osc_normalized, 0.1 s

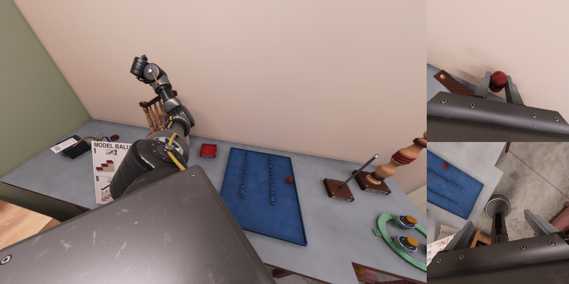R 444 -107 565, 0 0 -100, 0 -100 0, 110. L 253 972 449, 46 66 -59, 85 -52 9, 31. Base. Head 60 42. Camera 92 73 759, 37 64 -67, 87 -50 0

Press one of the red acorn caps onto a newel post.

[0.000, 0.000, 0.000, 0.000, 0.000, 0.000, -1.00, -0.105, 0.083, -0.061, 0.013, 0.017, 0.040, 1.00, 0.000, 0.000, 0.000, 0.000, 0.000]
